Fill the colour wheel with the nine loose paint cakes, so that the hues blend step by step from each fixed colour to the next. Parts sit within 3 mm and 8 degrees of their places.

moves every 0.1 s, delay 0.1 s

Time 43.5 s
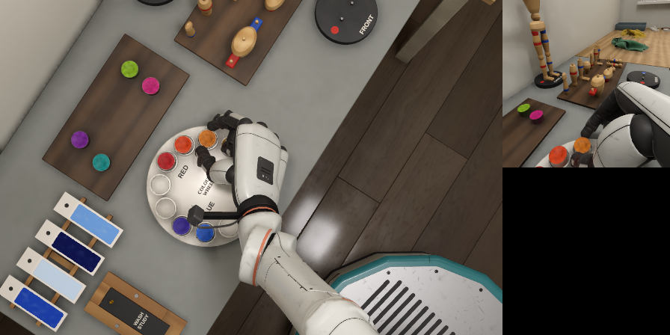C586 R486832287447581527541497591014t522542677i522591679m510562594r486559584l469557576e544692206

R501495500t500495500i500505500m500500502r500500502l500500502
R501486500t500496500m500501505r500499503
R500478500500501500500t500498500i500502500m499501506l500499502
R494485505500504500500i500500499m499501505r499499503l500500502
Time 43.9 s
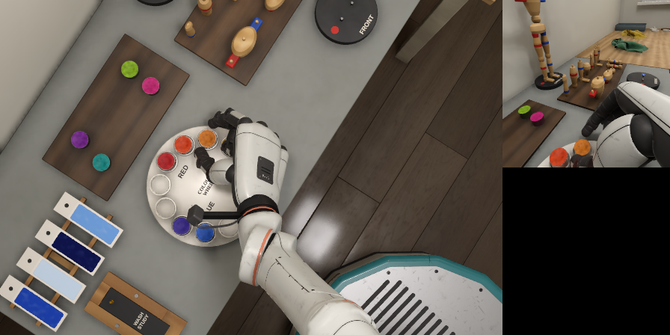C586 R486829287447580527541497591020t521538677i522596679m510562596r486559585l469557577e545690204

R485496512501507500500i500499499r499500503l500500502
R476501519501510500500m500500503r500500503l501500502
R471498524501512501500m500500503r500500503l501500502
R468497526501513501500m500500503r500500503l501500502
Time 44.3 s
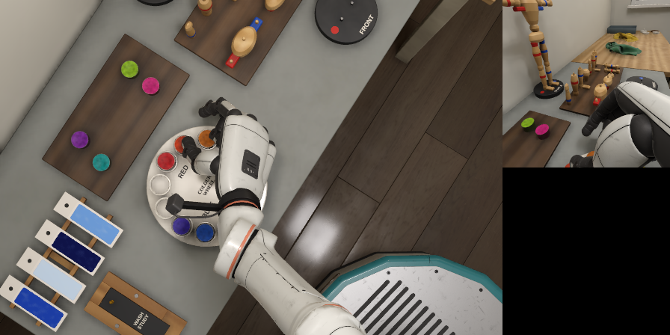C586 R480826293450580533550496586021t521537677i522596678m509563601r486558589l469557580e542692204

R468498527501513501500m500500503r500500503l500500502
R466498527501512501500l500500502
R467499527501512501500m500499502r500499502l500500502
R468500526501513501500l501499502
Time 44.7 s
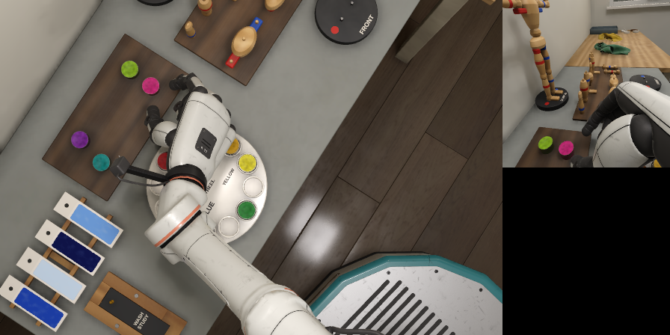C586 R466825305456579542566496575021t521537677i522596678m509562604r486558592l469557582e532704206

R472502524501513501500r500499501
R477505519501511501500
R484507512501509501500
R493504506
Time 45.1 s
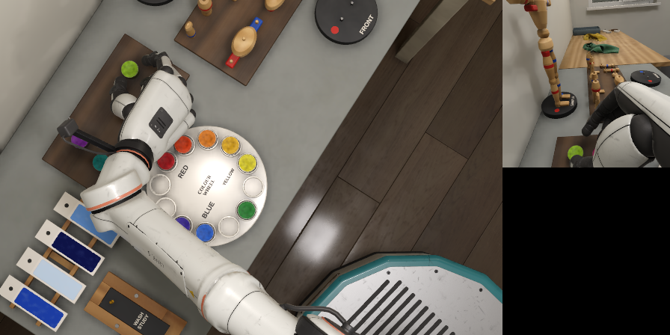C586 R454827316464579550579497562020t521537677i522596678m509562605r486557594l470556584e523723210

hold
R502498501501500501500
R501498500501500501500
hold
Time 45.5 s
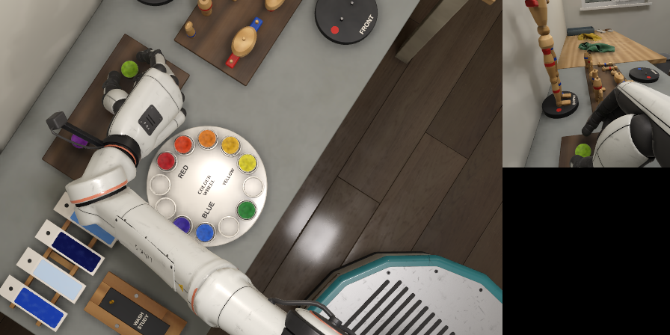C586 R452828318466578552581497558020t521537677i522596678m509562605r486557594l470556584e521728210

hold
hold
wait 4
R502507499t500505500i500496500
R502515499
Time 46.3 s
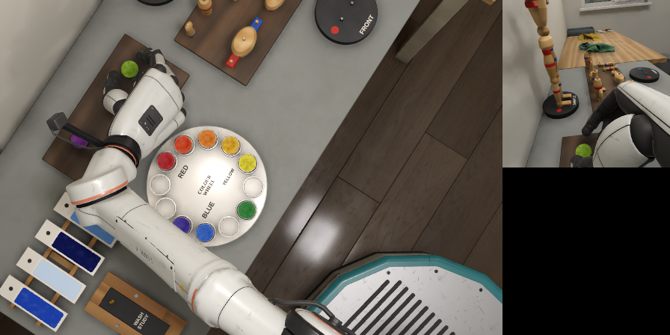C586 R451828318466578552581497558020t521537677i522596678m509562605r486557594l470556584e521728210

R501514500t500505500i500496500
R501506500t500504500i500496500
Ri500496500
R501499499t500500499i499500500
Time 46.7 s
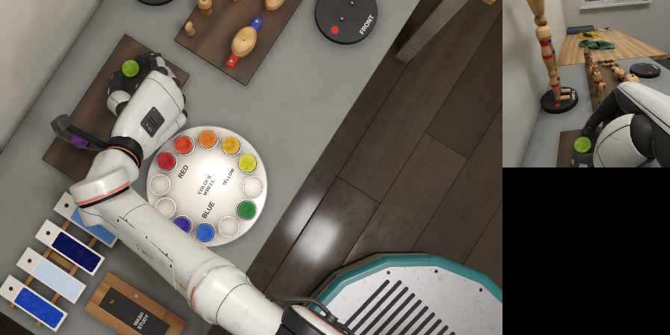C586 R452833318466578552581497558013t522543677i522592678m509562605r486557594l470556584e520731211

R501497499t500504499i500497499m500500499r500500499
R501494500t500508498i500493498m500499495r500500496l500500496
R501484500i501493498l501501496
R502475499i501493498m500500495r500500496l501501496
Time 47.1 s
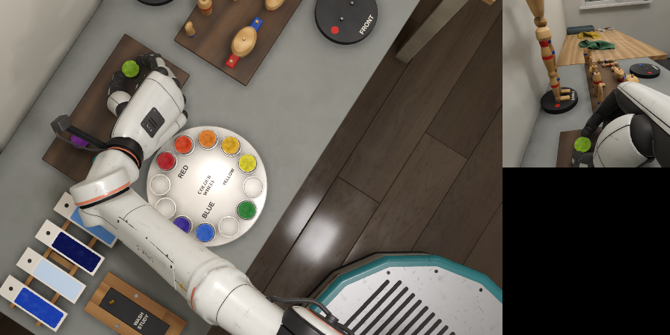C586 R452832318466578552581497558011t521544676i522591678m509562604r486557592l470556583e520731211

R509480492500501500500m500500495r500500496l501501497
R517491484499503500500r500500496l501501497
R525497476499504500500m500500496r500501496l500501497
R531497470499505500500t501507498m500500496r500501496l500501497
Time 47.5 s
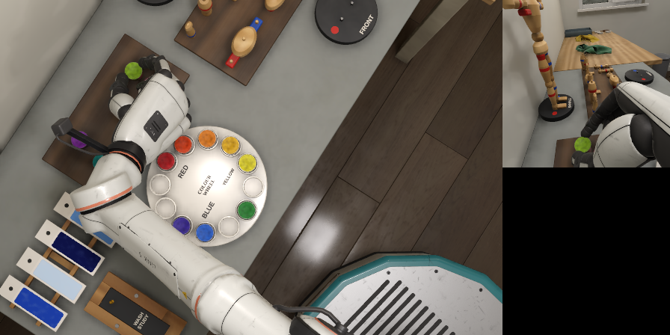C586 R455825314466578553582497557010t521544676i522591678m509561597r486557587l470557578e523722209

R536498465499505499500
R537499464499505499500m500500496r499501496l500501497
R538500464499505499500
R537500465499505499500m500501497r500501497l500501498
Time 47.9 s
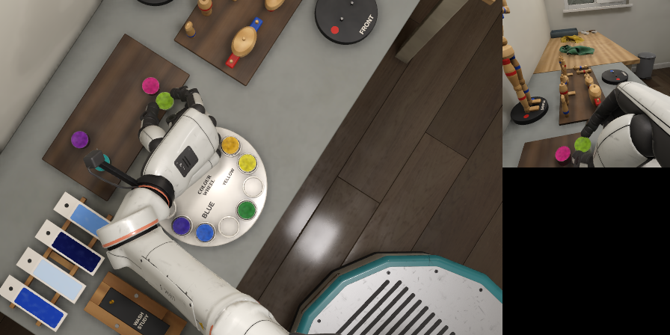C586 R470824300470578554586498551010t521544676i522591678m509561593r486558583l470558575e527708203

R537500465499505499500m500502498r500502498
R538500464499506499500
R538500464499506499500
R537500464499505499500m500501499r499502499
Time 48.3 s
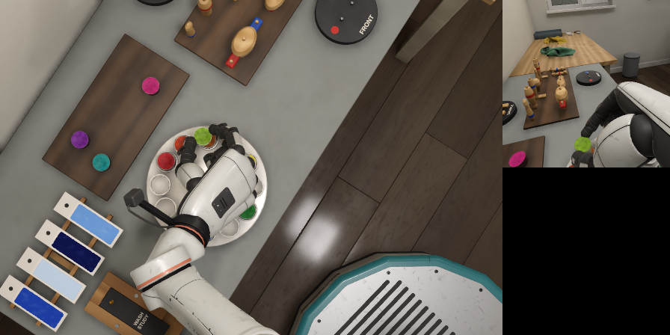C586 R486824285474579556589498545011t521544676i522591678m510563589r486560580l469559573e531698197

R534502467499505499500
R532503470498505499500
R525504476499505499500
R517503484499504499500
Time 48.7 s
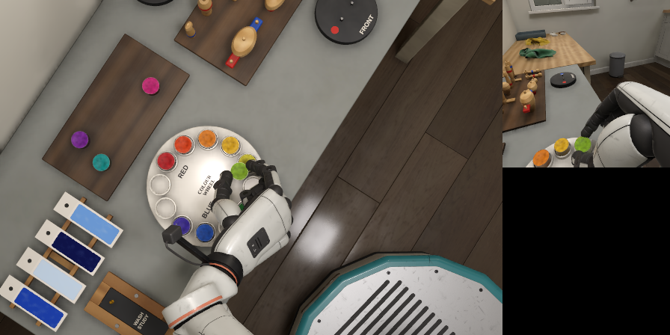C586 R501825270478579557592498539012t521544676i522591678m510564589r485561579l469560573e535691191

R510502491
hold
hold
hold
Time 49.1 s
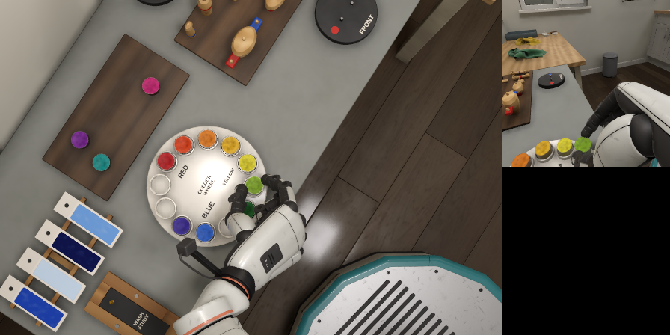C586 R506826266480580557593497536012t521544676i522591678m510564589r485561579l469560573e536690189

hold
R500507499
R500514499t501505499i501495499m500500501r500500501
R500513499m500499502l501499501
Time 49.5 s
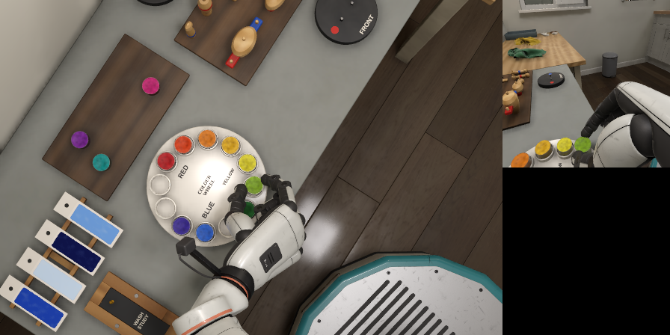C586 R505827266481580557593497536012t521544676i522591678m510564589r485561579l469560573e535691190

R500509500t500504499i500496499m500499503r500499502l501499502
Rm500499504r500499503l501499502
Rl501499502
Ri501496499m499500503r500499502l501499502
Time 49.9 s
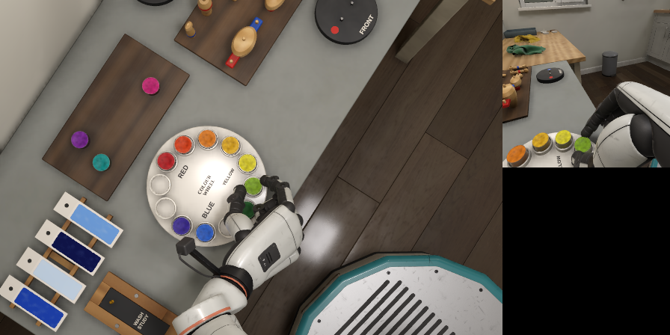C586 R505832266481580557593497536011t521544676i521591678m510563592r486560582l469559574e532694191

Rt501503499r500499502
Rt500502500i500497500r500500501
R501500499t500501500i500499500m501500500r500500499
Rt500499500i499500500m501500499r500501499l500500499
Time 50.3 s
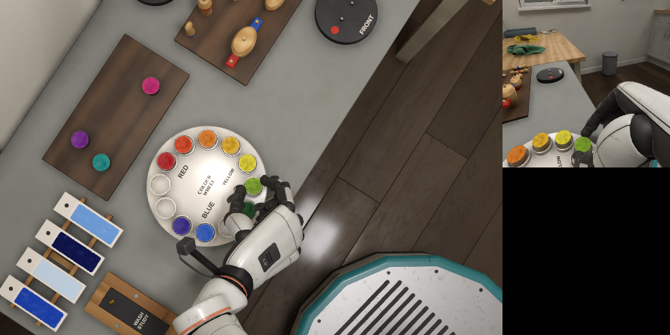C586 R505832266481580557593497536012t521544676i522592678m509563594r486559584l470557576e532694191

Rt500499500i500501500
Rt500498500i500502500
Rt500498500i500503500
R501496500t500497500
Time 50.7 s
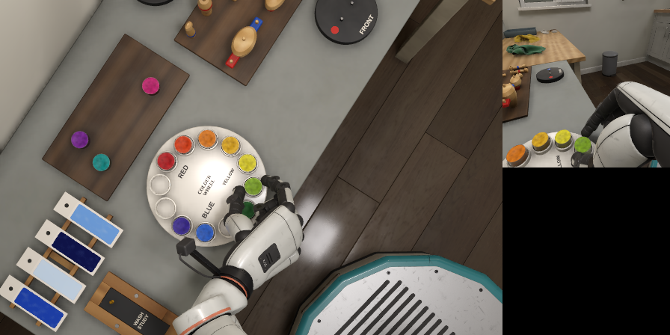C586 R505832265481580557593497536014t521542676i522594678m510563593r486560583l469557576e532694191

R501485500t500496500i500501500m500499504r500498504l500500502
R500477501m499499507r500498506l501499505
R494484507m499500506r500498507l501499505
R486496516m499501505r500499506l501499505
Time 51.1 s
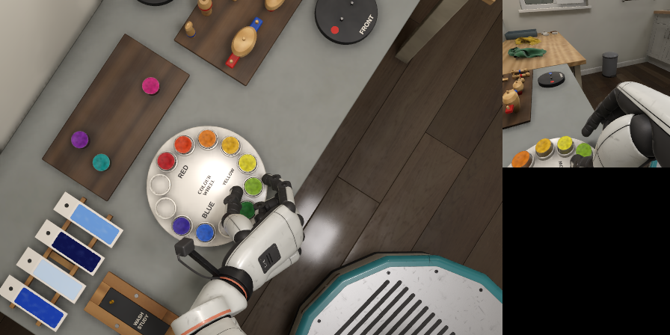C586 R505826266480580557593497536019t521538677i522595678m509561598r486558588l469557579e535690189

R477500525500499500500m500500503r500500503l501499504
R471498531501498500500m500500503r500500503l500500503
R467497534501498500500m500500503l500500502
R466498534500498500500m500500503
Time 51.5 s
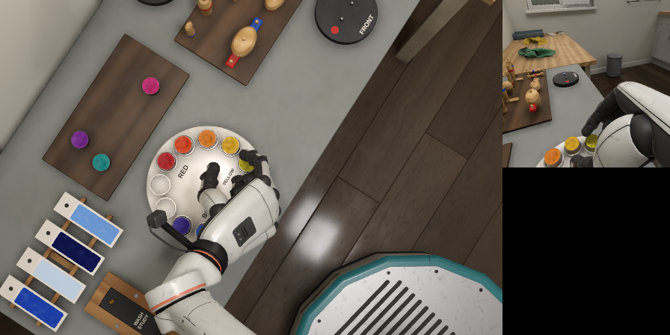C586 R494825277480580557593497537019t521538676i522596678m509561602r486557593l470556584e532695193

R465498536501498501500m500500503
R466499535501498501500
R465499535501497501500
R466499535
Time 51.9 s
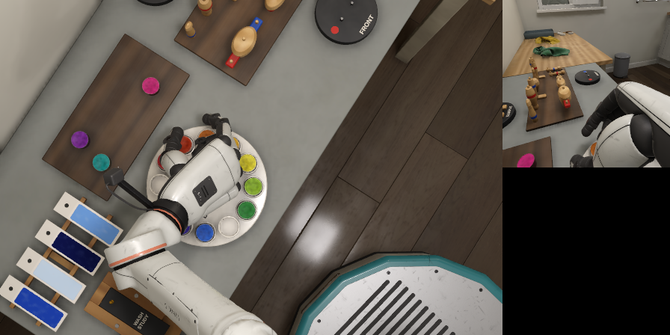C586 R478825293479580556592496539019t521538676i522596678m509561605r486557594l470556585e527705200

R468500534501498501500
R471502530501497501500
R478505523
R485506516t500499500
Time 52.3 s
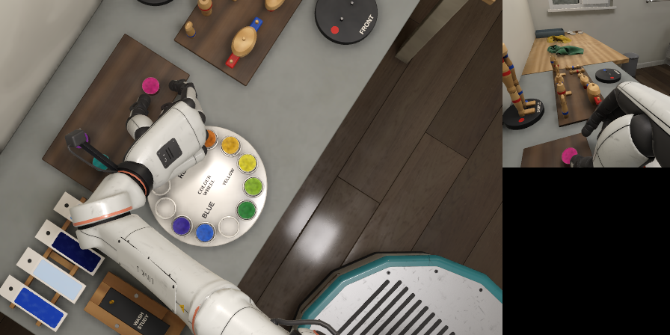C586 R464826307478580555591496542019t521538676i522596678m509561605r486557594l470556585e522719206

R493504508
R498501502501499501500
hold
hold
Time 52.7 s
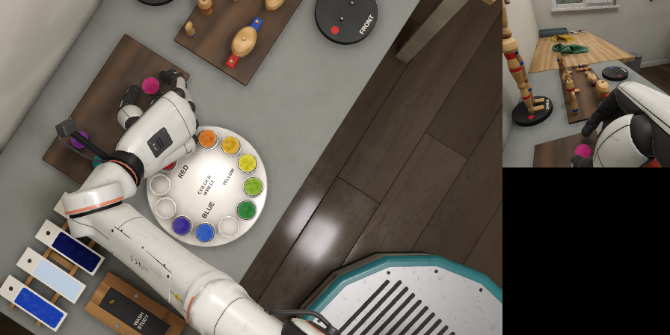C586 R461828310477580556590496543020t521537676i522596678m509561605r486557594l470556585e520726208

R501508500t501503500i500497500
R501516500t501505500i500495500
R501514500i500495500
R500505499t500504500i500494500
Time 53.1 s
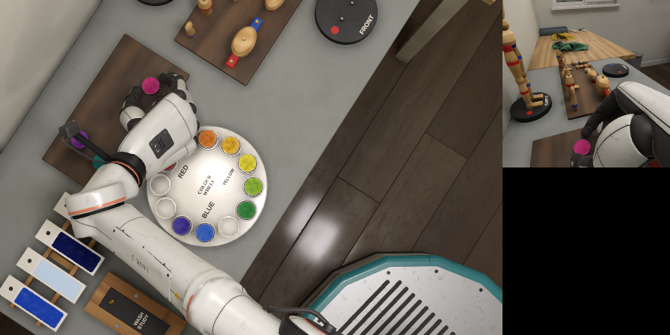C586 R461833310477580556590496543015t522541676i522592678m509561605r486557594l470556585e520728208

R501501499t500504500
R501500499t500501500i500497499
R502498500t500505499i500494498m500500497r500500497l501500498
R501495500t500507498i501493498m500499495r500500496l501501496
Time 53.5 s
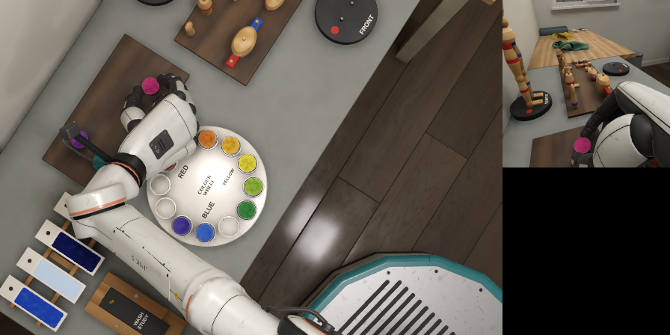C586 R461833310477579556590497543012t522542677i522590678m509561606r486557594l470556585e519729208

R501484500r500500496
R501475498t500508498i501492498m500500495r500500496l501501496
R502479488t501508498m500500495r500500496l501501497
R503491476499501500500r500500496l500501497
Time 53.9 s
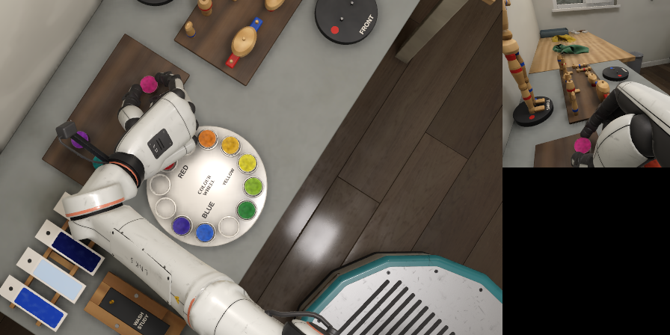C586 R461826309476579556590497543011t521543676i522589678m509561599r486557588l470557579e520725208

R504496463500502500500m500500496r500501496l500500497
R504496454500503500500m500500496r500501496l500500497
R505497449500503500500m500500496r500501496l500501497
R505499448499503500500m500500496r499501496l500501497
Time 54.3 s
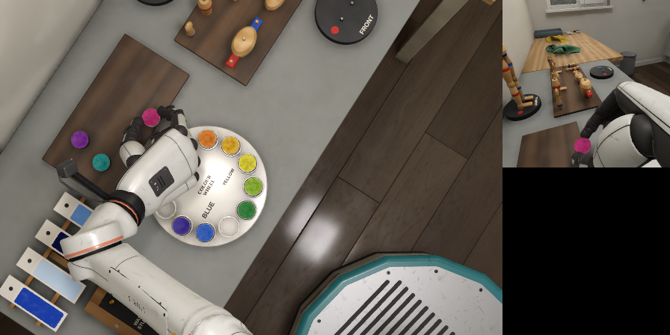C586 R462825292477579557591497540011t521543676i522589678m509561594r486558583l470558576e521716201

R505501450
R505503454499503499500m500502498r499502498l500501498
R504504464499503499500
R502503475m500502498r500502499
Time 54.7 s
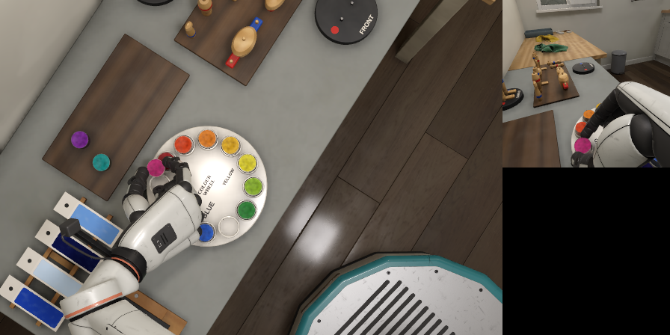C586 R464825271480579557593497537012t521543676i522589678m510562590r486559580l469559573e520709191

R502502487499501500500
hold
hold
hold
